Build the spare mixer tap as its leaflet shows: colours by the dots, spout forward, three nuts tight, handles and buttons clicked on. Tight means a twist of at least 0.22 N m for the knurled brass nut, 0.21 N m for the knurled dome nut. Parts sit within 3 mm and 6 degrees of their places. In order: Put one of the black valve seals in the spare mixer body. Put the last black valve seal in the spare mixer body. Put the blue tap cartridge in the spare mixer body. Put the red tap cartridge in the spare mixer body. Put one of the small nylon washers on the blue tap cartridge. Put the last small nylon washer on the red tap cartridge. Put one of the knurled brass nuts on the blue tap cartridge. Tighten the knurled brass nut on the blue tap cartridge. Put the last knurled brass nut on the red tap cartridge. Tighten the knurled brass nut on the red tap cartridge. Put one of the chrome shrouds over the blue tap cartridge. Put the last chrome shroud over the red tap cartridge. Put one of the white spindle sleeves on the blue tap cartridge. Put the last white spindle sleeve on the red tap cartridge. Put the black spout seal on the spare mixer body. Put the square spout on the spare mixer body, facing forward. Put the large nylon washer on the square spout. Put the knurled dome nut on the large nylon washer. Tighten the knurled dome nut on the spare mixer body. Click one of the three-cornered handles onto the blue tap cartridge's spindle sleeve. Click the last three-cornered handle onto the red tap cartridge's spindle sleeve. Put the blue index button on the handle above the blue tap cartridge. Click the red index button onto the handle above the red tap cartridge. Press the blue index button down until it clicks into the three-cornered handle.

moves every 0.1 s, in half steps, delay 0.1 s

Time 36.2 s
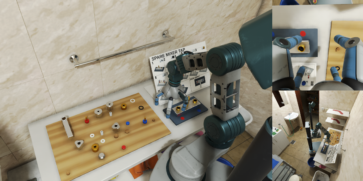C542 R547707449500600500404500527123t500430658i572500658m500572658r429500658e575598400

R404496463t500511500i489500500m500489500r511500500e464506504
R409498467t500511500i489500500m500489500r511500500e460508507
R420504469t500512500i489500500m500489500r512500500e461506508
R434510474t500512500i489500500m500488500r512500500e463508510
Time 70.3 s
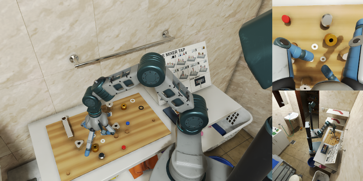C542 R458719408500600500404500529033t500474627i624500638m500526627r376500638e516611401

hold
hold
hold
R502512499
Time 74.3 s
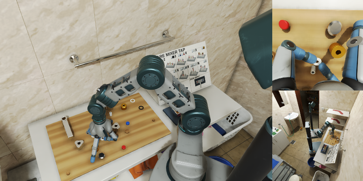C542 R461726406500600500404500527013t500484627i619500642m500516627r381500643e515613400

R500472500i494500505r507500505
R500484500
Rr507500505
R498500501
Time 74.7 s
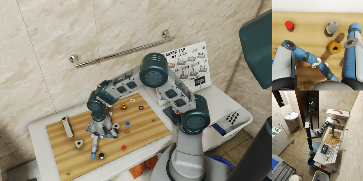C542 R461721406500600500404500527013t500484627i613500648m500516627r389500648e517611400

hold
R502498499r501500500
R510484503r499500499
R523470511
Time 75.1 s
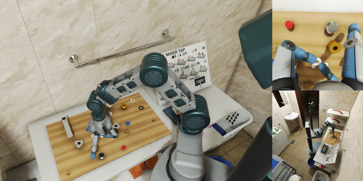C542 R461721406500600500404500527013t500484627i612500648m500516627r394500652e517611400

R545468524r503500501
R568476535
R583480543
R593484546r503500502e578482505
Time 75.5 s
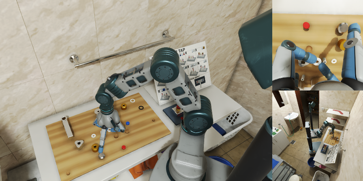C542 R472715412500600501404499527013t500484627i612500648m500516627r396500652e527606401

R596486547
R597486548
R595486549
R595486549499502498500
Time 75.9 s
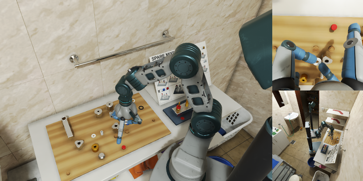C542 R493711422499600500404499526013t500484627i612500648m500516627r398500654e543601401

R597484548
R597486548
R597486548
R597486548
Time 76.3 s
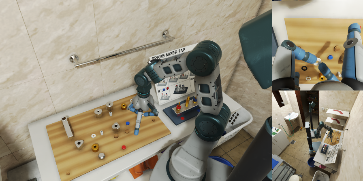C542 R513708432499600500404500527013t500484627i612500648m500516627r398500654e558598401

R595486549
R597486548
R597486548
R597486548
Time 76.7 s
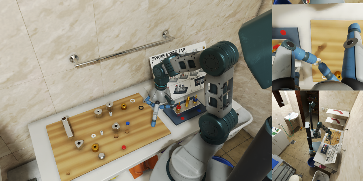C542 R534705443500600500404500527013t500484627i612500648m500516627r398500654e570596398

R595484549
R594484548
R594486548e534508502
R597488548
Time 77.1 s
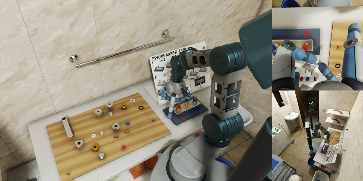C542 R555702453500600500404500527013t500484627i612500648m500516627r398500654e577596398

R597486548
R594486550
R591492547
R588502542
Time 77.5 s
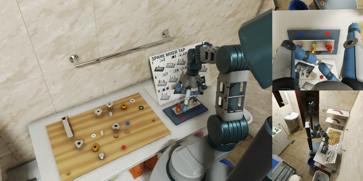C542 R575699463500600500404500527013t500484627i612500648m500516627r398500654e584598401

R570518535
R550532525
R528536514
R512530506
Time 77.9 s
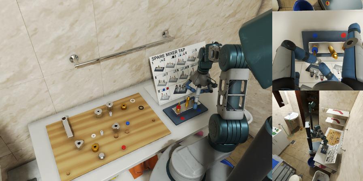C542 R589704470500600499404500527013t500484627i612500648m500516627r398500654e589602407

R502518503
hold
hold
hold
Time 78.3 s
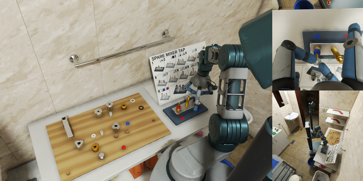C542 R590707471500600500404500527013t500484627i612500648m500516627r398500654e589603410

hold
R500506497
R500510497
R502512499
R500510500
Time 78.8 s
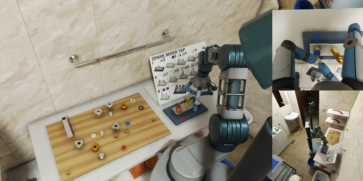C542 R590708470500600500404500527013t500484627i612500648m500516627r398500654e589603410

R500510500
R500510500
R500516500
R500522500
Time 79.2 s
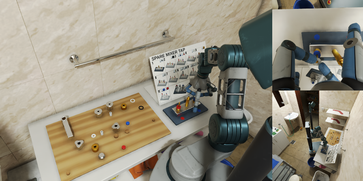C542 R590710470500600500404500527013t500484627i612500648m500516627r398500654e589604411

R500524500
R500522500e503512508
R500518500e504512505
R500514500
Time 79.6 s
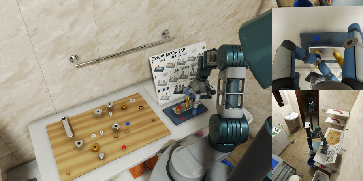C542 R590715470500600500404500527013t500484627i612500648m500516627r398500654e589606413

R500508500
R499504498
hold
hold
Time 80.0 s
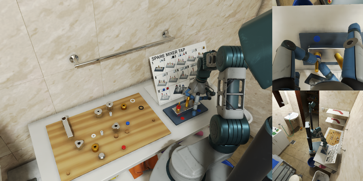C542 R590717470500600500404500527013t500484627i612500648m500516627r398500654e590607414

hold
Rt500501499m500498498
Rm500499500
Rt500499500m500501500
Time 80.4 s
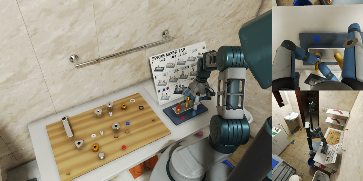C542 R590717470500600500404500527013t500484627i612500648m500516627r398500654e590607414

Rt500496500m500504500
Rt500494500m500506499
Rt500491500i506500496m500509500r489500493
Ri507500495r485500491
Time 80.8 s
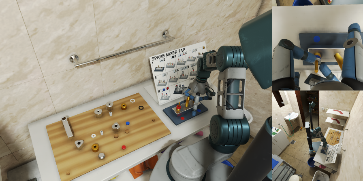C542 R590717470500600500404500527022t500479627i612500648m500521627r398500654e590607414

Ri506500495r486500490
R500498500i506500495r488500490
R500492500i506500495
R500486500r494500495
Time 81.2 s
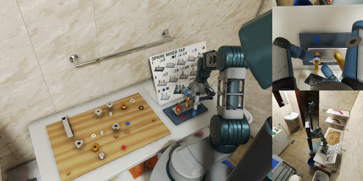C542 R590717470500600500404500527033t500474627i620500642m500526628r381500642e590607414

R500484500i503500497
R498484501r498500498
R497474500
R492460496
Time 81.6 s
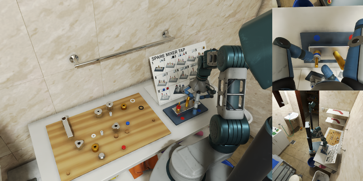C542 R590713470500600500404500527033t500474627i624500639m500526628r377500639e590606412

R475448489
R454444481
R428456473
R408474466
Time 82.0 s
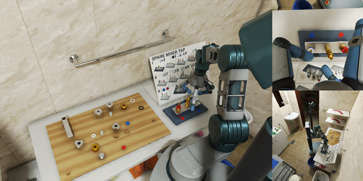C542 R583702468500600501404500527033t500474627i624500638m500526628r376500638e587601406

R400492461
R399504460
R399510460498500501500
R399512460498502501500
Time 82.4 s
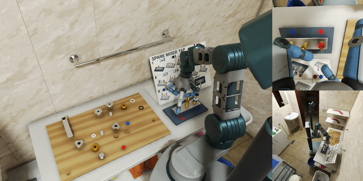C542 R562701459501600500404500528033t500474627i624500638m500526628r376500638e581598401

R399512460
R399512460
R399512460e464506504
R399512460
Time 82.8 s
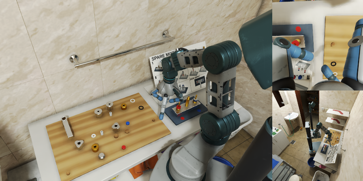C542 R540704451501600500404501529033t500474627i624500638m500526628r376500638e573597401

R399512460501502502500
R397512461
R399512460
R399510460498500501500
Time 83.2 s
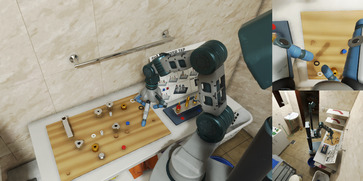C542 R518707442501600501405500530033t500474627i624500638m500526628r376500638e563598403

R399512460
R399512460
R399512460
R399512460501502502500
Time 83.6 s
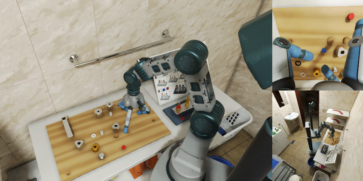C542 R497709434500600500405500530033t500474627i624500638m500526628r376500638e549600405

R400512461
R400512461
R399512460498500501500
R399512460e429534497
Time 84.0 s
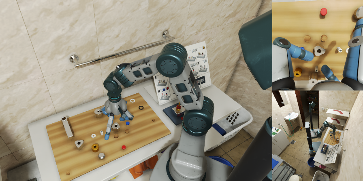C542 R475712425501600500405500531033t500474627i624500638m500526628r376500638e533604406

R403512462e429536495
R410512464e431534493
R422518471
R440524475501502502500
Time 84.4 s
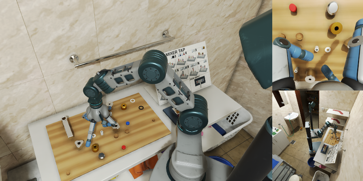C542 R455714417501600500405501531033t500474627i624500638m500526628r376500638e517611405

R462526485
R480526493
R493516498
hold
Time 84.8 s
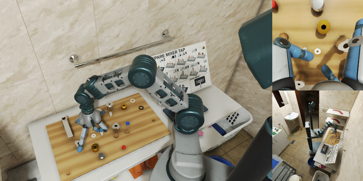C542 R448720415501600500405501532033t500474627i624500638m500526628r376500638e508616404

hold
hold
R501512502
R503522500
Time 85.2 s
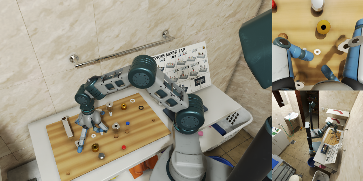C542 R448720414500600500405500532033t500474627i624500638m500526628r376500638e508616404

R503528500
R503528500
R501530502
R500532500
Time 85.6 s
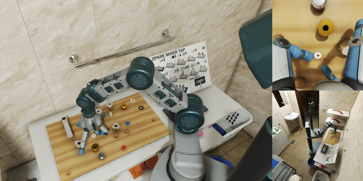C542 R448726415500600500405500532033t500474627i624500638m500526628r376500638e506618404

R500536500
R500534500
R502526499i501500499
R502528499
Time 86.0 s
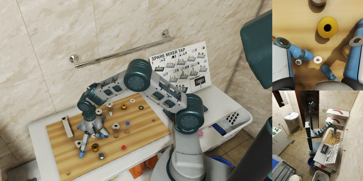C542 R448731415499600500405499532033t500474627i628500635m500526628r373500635e503621405

Ri497500503
R503522500499498498500i494500506r507500506
Rr508500508
Rr508500508
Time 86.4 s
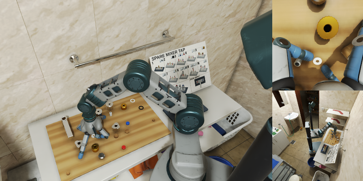C542 R448732415499600501405499532033t500474627i632500630m500526627r369500631e503621405

Rt500504501i490500510m500495501
Ri492500508r507500508
Rt500504500m500495500
Rt500505500i493500507m500495500
Rt500505500m500495500
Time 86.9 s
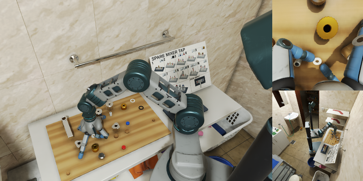C542 R448732414499600500405499532024t500478627i631500631m500521627r369500630e503621405

Rt500505500m500495500
Rt500505500m500495500
Rt500505500m500495500
Rt500500499m500499499
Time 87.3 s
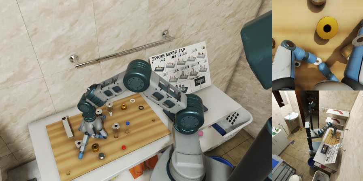C542 R448732414499600500405499532013t500484627i631500631m500516628r369500630e503621405

Rt500501498i492500508m500497497r507500507
hold
hold
R504514502i492500508
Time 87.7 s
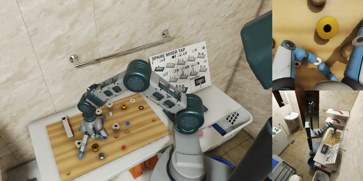C542 R448732414499600500405499532013t500484627i631500631m500516627r369500631e503621405

R503508500
R501504502
R501500502
R501496502i492500508r507500507
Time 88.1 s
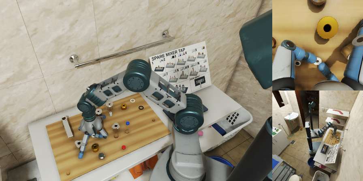C542 R448732415500600500405500532013t500484627i630500632m500516627r370500632e503621405

R500492500r507500507
R500484500
R500476500i494500506r506500506
R500470500i493500506r507500506
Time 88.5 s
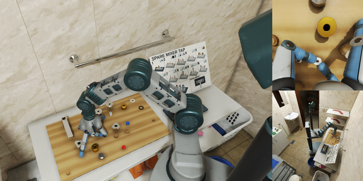C542 R448729415500600500405500531013t500484627i623500639m500516627r377500639e504620405

R500468500i493500506r507500506e516492498
R500470500i493500505r507500505
R500472500i493500505r507500505
R500482500i493500505r507500505
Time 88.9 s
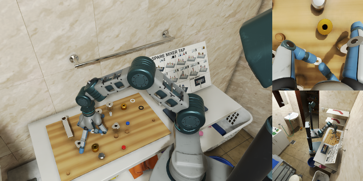C542 R448722415500600500405500531013t500484627i615500645m500516627r385500646e507617405

Ri493500505r507500505
Ri493500505r507500504
hold
R502498499
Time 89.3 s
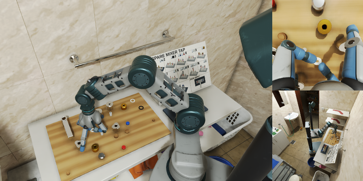C542 R448721415500600500405500531013t500484627i607500651m500516627r393500651e508616404

R510486503i499500500r504500502
R523472508
R546468516
R569474524i497500501
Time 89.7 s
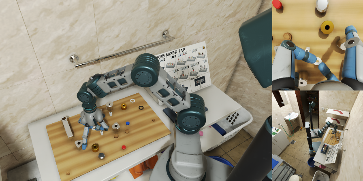C542 R451717416500600500405500531013t500484627i605500652m500516627r397500653e510614404

R588482532
R598486535
R600488536499498498500
R600488536
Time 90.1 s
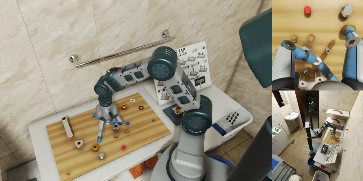C542 R470713422499600500405499531013t500484627i602500653m500516627r398500653e525607405

R601488537
R601488537
R600488536500498500500e577484493
R600488536e575488490
